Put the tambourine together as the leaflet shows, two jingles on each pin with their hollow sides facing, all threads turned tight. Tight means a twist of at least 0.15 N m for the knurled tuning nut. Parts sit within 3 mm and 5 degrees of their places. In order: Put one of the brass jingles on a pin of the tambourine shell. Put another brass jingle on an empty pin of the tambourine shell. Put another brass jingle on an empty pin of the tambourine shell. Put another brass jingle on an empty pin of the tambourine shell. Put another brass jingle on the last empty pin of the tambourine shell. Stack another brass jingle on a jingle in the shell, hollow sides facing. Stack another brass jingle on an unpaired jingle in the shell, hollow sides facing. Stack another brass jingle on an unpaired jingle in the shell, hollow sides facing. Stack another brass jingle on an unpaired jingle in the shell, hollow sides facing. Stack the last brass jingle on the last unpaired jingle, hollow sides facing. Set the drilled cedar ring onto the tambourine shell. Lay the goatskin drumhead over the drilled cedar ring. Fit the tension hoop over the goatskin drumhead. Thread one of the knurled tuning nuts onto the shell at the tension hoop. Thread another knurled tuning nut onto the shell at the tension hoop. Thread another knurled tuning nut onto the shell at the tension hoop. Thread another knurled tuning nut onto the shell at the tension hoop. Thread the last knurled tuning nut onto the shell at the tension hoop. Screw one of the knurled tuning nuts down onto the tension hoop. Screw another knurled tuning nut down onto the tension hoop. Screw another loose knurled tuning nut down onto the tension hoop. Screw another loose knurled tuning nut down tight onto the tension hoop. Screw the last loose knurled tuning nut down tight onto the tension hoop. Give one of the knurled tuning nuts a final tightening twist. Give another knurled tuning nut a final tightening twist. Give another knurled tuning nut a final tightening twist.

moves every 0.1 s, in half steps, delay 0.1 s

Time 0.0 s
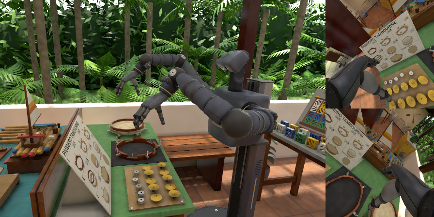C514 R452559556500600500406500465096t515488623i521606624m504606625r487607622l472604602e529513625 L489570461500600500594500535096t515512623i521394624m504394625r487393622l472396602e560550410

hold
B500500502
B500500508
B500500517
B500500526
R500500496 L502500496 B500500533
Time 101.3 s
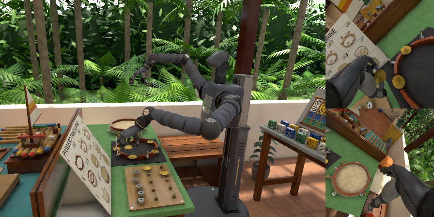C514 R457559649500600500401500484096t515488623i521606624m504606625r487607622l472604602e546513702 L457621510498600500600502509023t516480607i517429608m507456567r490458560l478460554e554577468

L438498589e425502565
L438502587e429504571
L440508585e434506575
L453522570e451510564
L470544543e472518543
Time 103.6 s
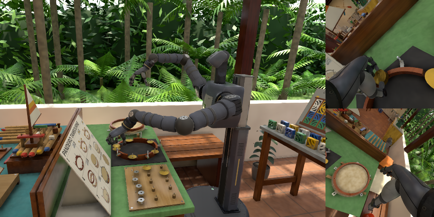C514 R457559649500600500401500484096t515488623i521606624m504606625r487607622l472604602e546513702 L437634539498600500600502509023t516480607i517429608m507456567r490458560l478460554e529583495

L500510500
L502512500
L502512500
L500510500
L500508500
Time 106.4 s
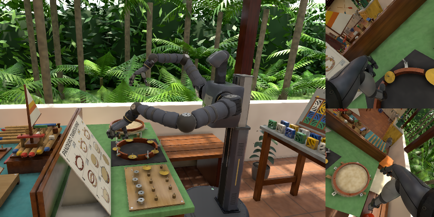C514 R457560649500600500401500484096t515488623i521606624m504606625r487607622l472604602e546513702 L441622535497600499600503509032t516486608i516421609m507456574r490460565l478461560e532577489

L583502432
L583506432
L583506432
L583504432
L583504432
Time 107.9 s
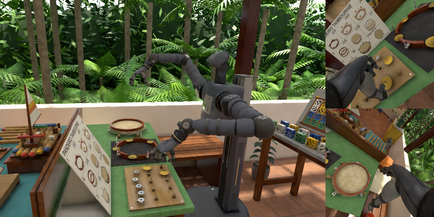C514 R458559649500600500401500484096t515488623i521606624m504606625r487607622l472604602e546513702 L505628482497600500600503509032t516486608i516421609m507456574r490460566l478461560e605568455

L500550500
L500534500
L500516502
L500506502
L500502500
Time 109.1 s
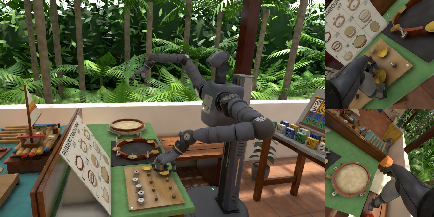C514 R457559649500600500401500484096t515488623i521606624m504606625r487607622l472604602e546513702 L506640481498600500600502509026t516481607i516424608m507456574r490460566l478461560e604569455

Lt500502500i501505500
Lt499502499i500501499
Lt499498500i500503499m500500498r500500498l501499498
Lt500497499i500502499m500500497r500500497l501500497
Lt500498500i500503500m500500501r500500501l501500500
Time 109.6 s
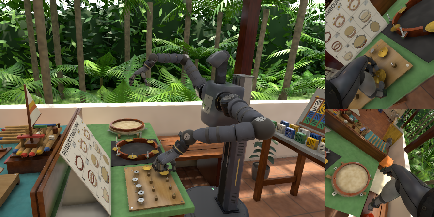C514 R457559649500600500401500484096t515488623i521606624m504606625r487607622l472604602e546513702 L506640481498600500600502509023t516480606i517428607m507456573r490459565l479461559e604569455

Lt500501500i500501500r500500501
Lt500499500i500501500m500500499r500500499l500499500
Lt500497500i500503500m500500497r500500497l500500498
Lm500500497r500500497l500500497
Li500502500m500500497r500500497
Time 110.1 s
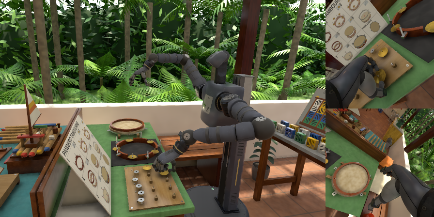C514 R458559649500600500401500484096t515488623i521606624m504606625r487607622l472604602e546513702 L506639481498600500600502509020t516479607i517431607m507456571r490460563l479461557e604569455

Lm500500497l500499498
Lm500500497r500499498
Lt500499499i500499500m500500499r500499499
Lt500502500i499495501m500500502r500500502l500500501
Lt499506501i499491502m500500506r500501505l501502503
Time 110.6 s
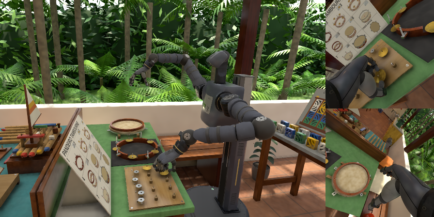C514 R458559649500600500401500484096t515488623i521606624m504606625r487607622l472604602e546513702 L506639481497600500600503509020t516478607i517432607m507456568r490459561l478460555e604569455

Lt498506501i499490502m500500506
Lt499505501r500500502l500501502
Lt500502500r500500501l500500501
hold
Ll500499501
hold
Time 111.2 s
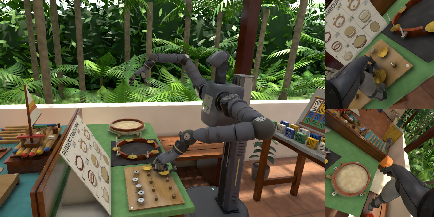C514 R457559649500600500401500484096t515488623i521606624m504606625r487607622l472604602e546513702 L506640481498600500600502509032t515485608i516421609m507456574r490460566l479461559e604569455

hold
hold
hold
hold
L500502500
hold
L500502500
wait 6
Lt501495499i501508499
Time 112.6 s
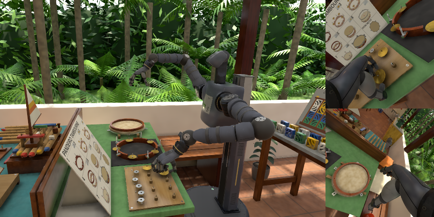C514 R457559649500600500401500484096t515488623i521606624m504606625r487607622l472604602e546513702 L506640481498600500600502509032t515485608i516421609m507456574r490460566l478461559e604569455

Li501510499
Lt501496499i500503499
Lt500497499i500503499
Lt500499499
Lt500499499i501504499m500500497r500499498l501500498
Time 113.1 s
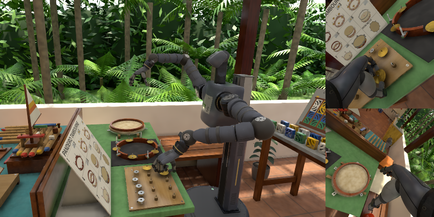C514 R457559649500600500401500484096t515488623i521606624m504606625r487607622l472604602e546513702 L506640481498600500600502509023t516480607i517428608m507456574r490460566l478461559e604569455

Lt500498500r500500497
Li500503499m500500497r500500497l501500497
Lm500500497r500500497
L500502500t500498499m500500497l500500498
Lm500500497r500499498l500499498
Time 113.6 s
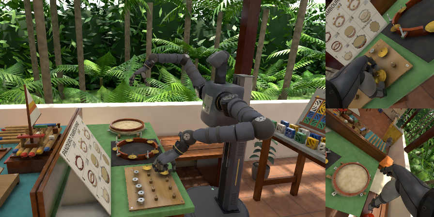C514 R458559649500600500401500484096t515488623i521606624m504606625r487607622l472604602e546513702 L506640481498600500600502509023t516480607i517429608m507456570r490460562l479461556e604569455

L500496500
L500486500
L500466500
L500442500t500498499i501505499r499499499
L497428514
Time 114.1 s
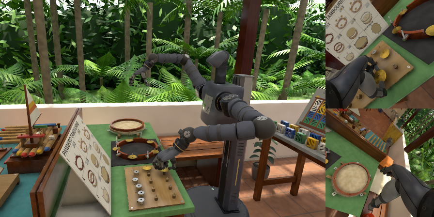C514 R457559649500600500401500484096t515488623i521606624m504606625r487607622l472604602e546513702 L506635481498600500600502509022t517480607i517429608m507456567r491459560l479460554e605568455

L492424534
L485440561
L478472587
L475494601
L475500603e410518506
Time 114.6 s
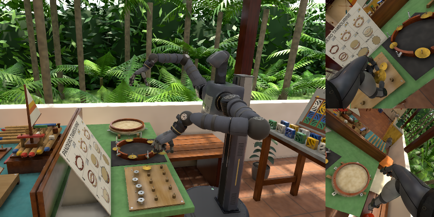C514 R458559649500600500401500484096t515488623i521606624m504606625r487607622l472604602e546513702 L503621496498600500600502509021t517479607i517430608m507456567r490458560l479460554e599569455

L475500603
L475500605t500497500i499498500m500500506r500501505l500501504
L475504605i499497501
L480506581m500500505r500501505l500501504
L490504538r500500502
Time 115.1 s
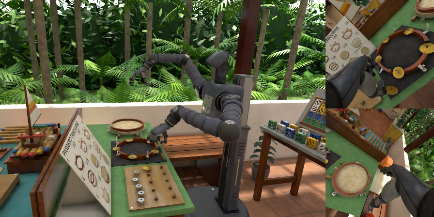C514 R457559649500600500401500484096t515488623i521606624m504606625r487607622l472604602e546513702 L496621524498600500600502509017t517476606i517431608m507457573r490459564l478461558e572575460

hold
Lr500500501
L502498498500498500500t499506500i499494500
L506496498500492500500t499508501i499491500
L512496495500482500500t499508501
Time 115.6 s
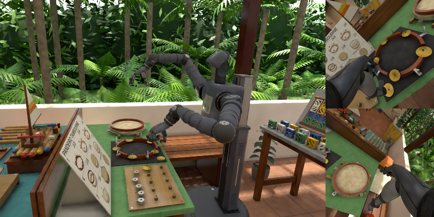C514 R458559649500600500401500484096t515488623i521606624m504606625r487607622l472604602e546513702 L496621526498600499599502511022t516479606i516427608m507457574r490460566l478461559e567577462

L523498487500470500500
L529506483500462500500
L523522485500468500500
L516538491500478500500
L508548496
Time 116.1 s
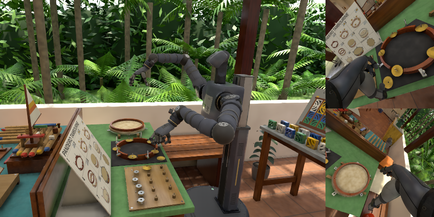C514 R458559649500600500401500484096t515488623i521606624m504606625r487607622l472604602e546513702 L502625523497600499592503538031t516485607i516422608m507457574r490460566l478461559e566580462

L502548500
L500538500
L500524500
L500512500
hold
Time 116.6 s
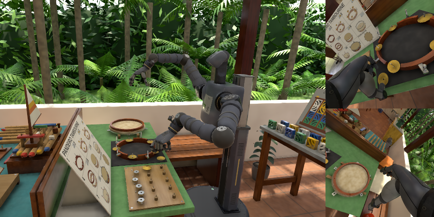C514 R457559649500600500401500484096t515488623i521606624m504606625r487607622l472604602e546513702 L502634523498600499592503539031t516485607i516422608m507457574r490460566l478461559e567583463

hold
L500500500
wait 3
L502510496
L504522492
L502528490e510502496
L502528490e508500496
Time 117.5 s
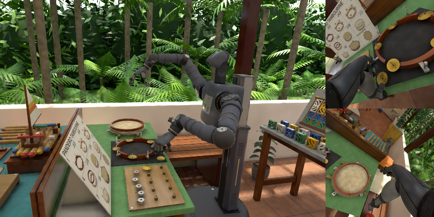C514 R457559649500600500401500484096t515488623i521606624m504606625r487607622l472604602e546513702 L502637522498600499592502539031t516485607i516422608m507457574r490460566l478461559e568584462

L502524494
L500520498
L500512500
hold
L500500500
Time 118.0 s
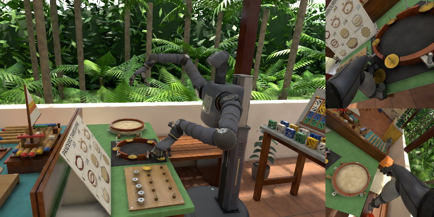C514 R457559649500600500401500484096t515488623i521606624m504606625r487607622l472604602e546513702 L502643521498600499592502539031t516485607i516422608m507457574r490460566l478461559e569585462

hold
hold
L500500500
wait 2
Lt501492499i501508500
Lt501489499i501512500
Lt501490499i501512500
Lt500499500i500501499
Lt500499499i501503497m500500498r500500498l501500499
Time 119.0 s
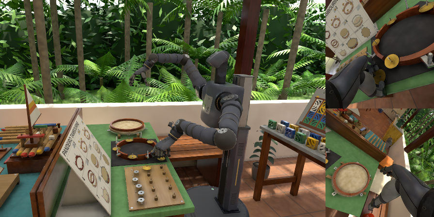C514 R458559649500600500401500484096t515488623i521606624m504606625r487607622l472604602e546513702 L502642521497600499592503539023t516479607i516427609m507457574r490460566l478461559e569585462

Lt500498498i501504497m500500497r500500497l501500497
Lt500497498i501506498m500500497r500500497
Lt500496499m500500497r500500497l501500497
Lm500500497r500500497
Lm500500497r500500497l500500498
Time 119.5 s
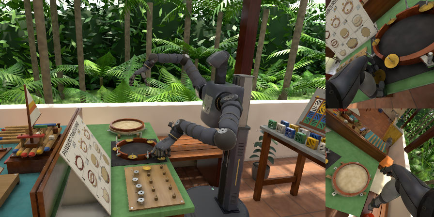C514 R458559649500600500401500484096t515488623i521606624m504606625r487607622l472604602e546513702 L502643521498600499592503539023t517480607i517427608m507457570r490460563l479461556e569585462

hold
Lm500500497r500499498l500499499
L500498500m500499498
L500496500m500499500r500499499
L500494500m500500501
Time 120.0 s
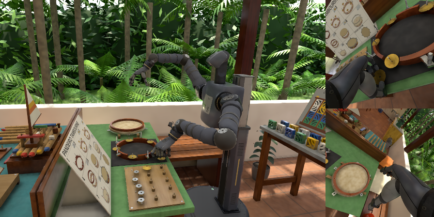C514 R457559649500600500401500484096t515488623i521606624m504606625r487607622l472604602e546513702 L502642521498600499592502539023t517480607i517428608m507456566r490459559l479460554e569585462

L500492500r500499500
L500490500
L500488500
L500484500
L500480500
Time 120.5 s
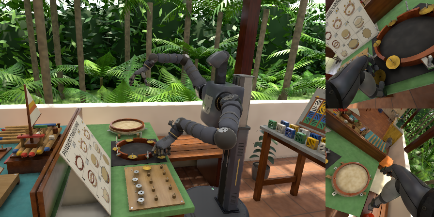C514 R457559649500600500401500484096t515488623i521606624m504606625r487607622l472604602e546513702 L502640521498600499592503539023t517480607i517428608m507456567r490458559l479460554e569584462

L500478500
L500482500
L500490500
hold
hold
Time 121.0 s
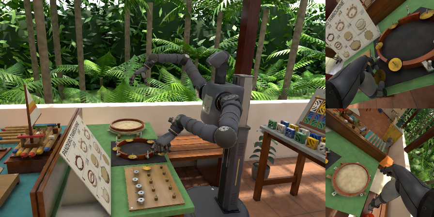C514 R457559649500600500401500484096t515488623i521606624m504606625r487607622l472604602e546513702 L502636521498600499592503539023t517480607i517428608m507456567r490458559l479460554e569583462

hold
Ri499500500m500493500r500499500
Ri497500500m500467494r500480501l501492504
Ri495500500m501445473r501448487l503463506
Rm502451457r502438457l507439486
Ri497500500m502474462r502461448l506449460
Rm501493480r502488463l504476457
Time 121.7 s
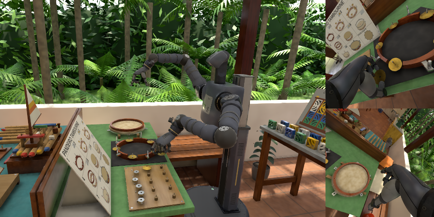C514 R457559649500600500401500484073t515488623i516604624m505547590r489543592l477550599e546513702 L502636521498600499592503539023t517480607i517428608m507456567r490458559l479460554e569583462

Rm500498493r501499488l500497473
Rm500500495r500500498l500500490
R502502500t500504501i500492501r500500497l500500495 L500496500
R516512505494498500500t500512501i500484500 L500482500
R532526509488498499500t500513501i500485496 L500464500
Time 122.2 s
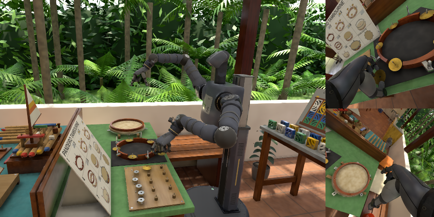C514 R459561649500600498401500483061t515493624i515595625m506544575r490540567l478539560e547514704 L502634521498600499592502539023t517480607i517428608m507456567r490458559l479460554e569582462

R549540516480496499500t500511498i500486487 L498442502
R563552521476496499500t500510492i500493490 L494428504
R569558521474496499500t500512485i500496492 L488432507506498498500
R567556519474494499500t501510491i500499500 L484446507512496499500e488474503
R555548515478494499500t500508501i501491495m500500497r500501498l501501499 L484466503518494499500
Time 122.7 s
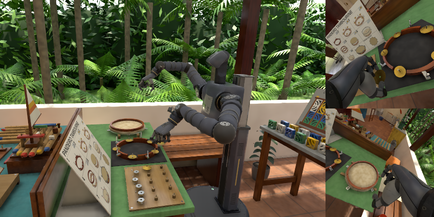C514 R473573653501598479402497480035t516512613i515581612m506544575r490540566l478539559e556530719 L500619522498600502592501540023t517480607i517428608m507456567r490458559l479460554e567578461

R545540512482496499500t499500499i500498497m500500499r500501500l501500500 L488482499520492497500
R542536508484496499500t499501497i500500501 L492492498522492497500
R544542496478494499500t499496497i499505502m500500501r500500501l500500501e498694502 L490490500526492497500
R549552484472494497500t500499500i500500498 L488488501530490495500
R534548468468494497500t500504501i501494496m500500498r500500498l500501498 L484486501534488496500
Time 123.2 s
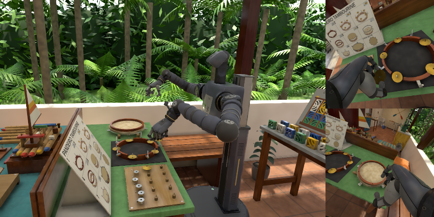C514 R486584653502591459403492477033t515514612i515579612m506544574r490540566l479539559e561574729 L497614523500597524588489546023t517480607i517428608m507456567r490458559l479460554e570575460

R509530442464492498500t500498500i500501499m500499500r500500499l500500499 L482484501536488496500
R490518423464492498500t500500498i500501500m500500501l500500501e487534483 L480486501536488496500
R478512413466494498500t501499496i500503500r500500501e469518485 L478486503534488496500
R472510411468494499500l500500501e457524478 L478486505534488496500
R472510411468494499500i500501500e450546462 L478486505536488498500
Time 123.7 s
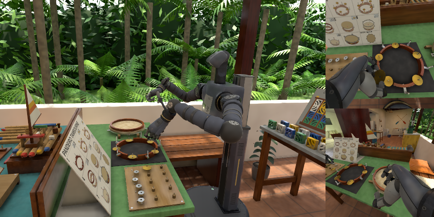C514 R486591631508572431405485473031t516515609i516579609m506544574r490540566l479539560e556598721 L491609525499582557581467548023t517480607i517428608m507456567r490458559l479460554e574576459

R472508409466494500500 L480486505536488498500
R472508405466494500500 L480486505534490496500
R472510407468494501500 L480486505534490496500
R470512407468496499500 L478486507536488496500
R472512407468496499500 L480488507536488496500
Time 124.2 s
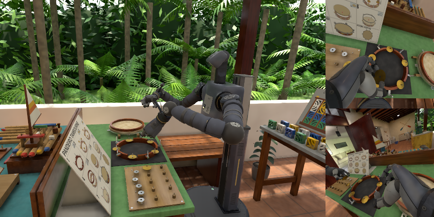C514 R479592608513550415406478473032t516515608i516579609m506544574r490540566l479539560e545613708 L486605528495562578575451543023t517480607i517428608m507456567r490458559l479460554e575577459

R472512407468494501500 L482486507534488496500
R472512409468494501500 L480486505534488496500
R472512407466494498500 L480488507536488496500
R472512407466496498500 L482490509536488496500
R474512407468496499500 L486492507534488496500
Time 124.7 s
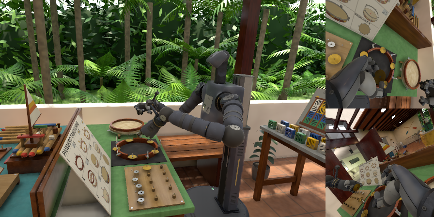C514 R472594581519522404408470475032t516515608i516579609m506544574r490540566l479539560e538629683 L480600530488533594568434532023t517480607i517428608m507456567r490458559l479460554e576580459

R480510415470496499500 L490494508534488496500
R485508427474496499500 L490496508534488498500e508512500
R493506436484498499500e497512434 L487496511530490497500e502508502
R499502438e488500455 L485492519524492497500
R505502442498500500500e481492475 L483488531514496499500
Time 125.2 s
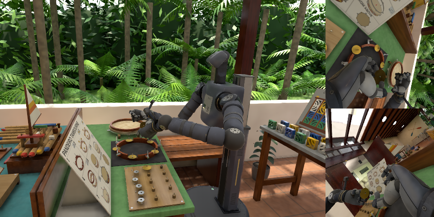C514 R468595560523500403408466479032t516515608i516579609m506544574r490540566l479539560e536636659 L476598533478504598563424517023t517480607i517428608m507456567r490458559l479460554e577584459

R508502450e478488489 L480488541
R508500460e476484499 L482492541
R508500466e476482505 L488496534
R505500480e482486505 L495498520
R502500492e492494504
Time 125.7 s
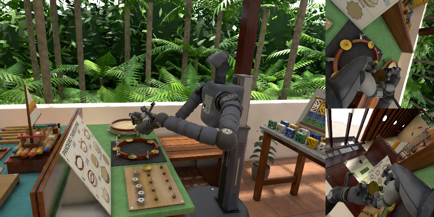C514 R470595548523500403408466479032t516515608i516579609m506544574r490540566l479539560e531633656 L472595542477500597563424515023t517480607i517428608m507456567r490458559l479460554e570586462

hold
L500500500
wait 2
R504500492
R509500480
R511500474
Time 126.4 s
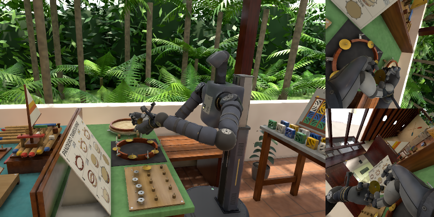C514 R471595546523500403408466479032t516515608i516579609m506544574r490540566l479539560e529632655 L471595543477500597563424515023t517480607i517428608m507456567r490458559l479460554e569586462

R509500472
R507500478
R505500486
R502500492
hold
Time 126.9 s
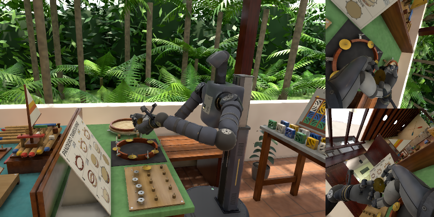C514 R472595541523500403408466479032t516515608i516579609m506544574r490540566l479539560e529632652 L471595543477500597563424515023t517480607i517428608m507456567r490458559l479460554e569586462

hold
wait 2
Rt501508498i501492499
Rt501511498i501489499
R500502502
Rt500502499i500499499
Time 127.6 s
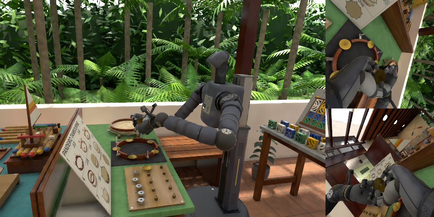C514 R473595540523500403408466479023t517520607i517572608m506544574r490540566l479539560e529632652 L471595543477500597563424515023t517480607i517428608m507456567r490458559l479460554e569586462

Rt500500499i501497498m500500499r500500499l500500499
Rt500502498i501495497m500500497r500500497l501500497
hold
Rt500504499i501495499m500500497r500500497l501500497
Rm500500497r500500497
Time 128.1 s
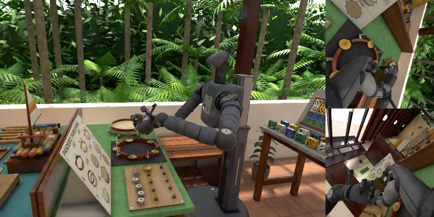C514 R473596540523500403408466479023t517520607i517572607m506544572r490540564l479539557e529632652 L471596543477500597563424515023t517480607i517428608m507456567r490458559l479460554e569586462

Ri500496499m500500497l500500498
Rm500500497r500500497l500500498
Rm500500497l500501498
Rm500500497r499501498l500501498
hold
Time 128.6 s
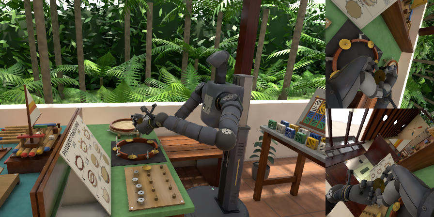C514 R472596540523500403408466479018t517524606i517570608m506544567r491540559l479540554e529632652 L472596543477500597563424515023t516480607i517428608m507456567r490458559l479460554e569586462

Rm500501498l500501499
Rr500501499 Li501505499
hold
Rr500501499
Rt500499500i500498499m500499501r500501500
Rt500496501i500502500m500499505r500500502l500500502
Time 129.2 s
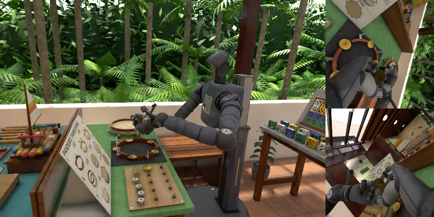C514 R472596540523500403408466479019t517524606i517570608m506545564r490542558l478541552e529632652 L472596543477500597563424515023t516480607i517428608m507456567r490458559l479460554e569586462

Rt499493502i499508501m500498508r500498506l501498505
Rt499492502i499509501m500499508r500499504l500499503
R500500500i499507501m500500505l500500502
Rr500500502l500500502
hold
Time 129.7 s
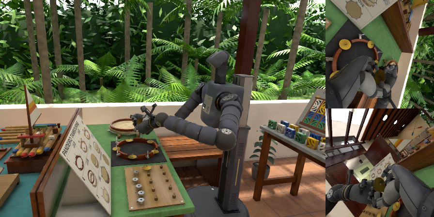C514 R473596540523500403408466479032t516514608i516579609m506543574r490541563l478540557e529632652 L471595543477500597563424515023t516480607i517428608m507456567r490458559l479460554e569586462

Rr500500502l500500502
Rr500500502l500500501
hold
Rl501499501
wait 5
R500500498t501509498i501491499
Rt502512498i502488499
R500500498i501490499
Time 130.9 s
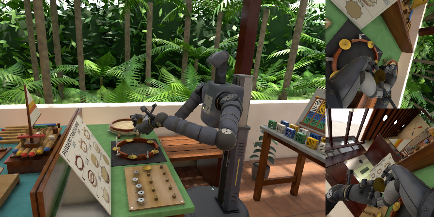C514 R472596540523500403408466479025t516519607i516574608m506543574r490541566l479539560e529632652 L471595543477500597563424515023t516480607i517428608m507456567r490458559l479460554e569586462

Rt500503500i500499499
Rt499501499i500497498m500500499r500500499l500500499
Rt500502498i501496498m500500497r500500497l500500497
Rt500503498i501495499l501500497 Lt500497499i500504499
Rt500505498m500500497r500500497 Lt500499500i500501500
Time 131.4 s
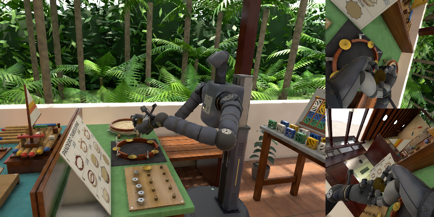C514 R472596540523500403408466479023t516520607i517571607m506543572r490540564l479539558e529632652 L471595543477500597563424515023t517480607i517428608m507456567r490458559l479460554e569586462

Rm500500497r500500497l501501498 Lt500501500i500499500
Rm500500497l500500498 Lt499503500i500498500
Rt500504499m500500497r500500497l500500498 Lt499504500i500496500
Lt499504501i500495500
Ri500495498m500500497r500501498l500501498 Lt499504502i499495501m500500503r500500502l500500502
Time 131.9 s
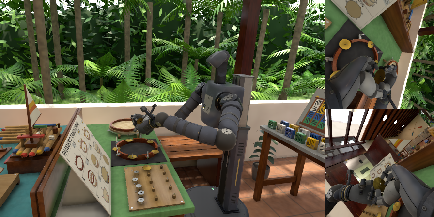C514 R472596540523500403408466479021t516521606i517571608m506543567r490540560l479539554e529632652 L471596543477500597563424515028t516483607i517424609m507456567r490458559l479460554e569586462

Lt500502501m500500505r500500503l500500503
Lm500500506r499499503l500500503
Rt500503499i500497500m500501499r499501499l500501499 Lr500500502
Lr500500502l500500502
Rt501499501i500501502m500500502r500500501l500500502 Lm500500501
